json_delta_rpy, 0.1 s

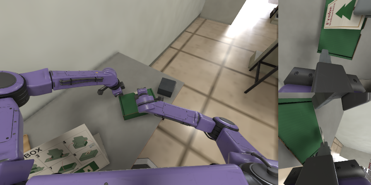R 529 -38 179, 77 4 -64, 63 15 76, 0. L 551 90 139, 17 -17 -97, -96 -25 -12, 0. Base. Head -3 54. Camera 123 -4 749, 58 -3 -81, -5 -100 0

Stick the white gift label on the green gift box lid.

{"right": {"position": {"x": -7.7, "y": -1.9, "z": -10.0}}}
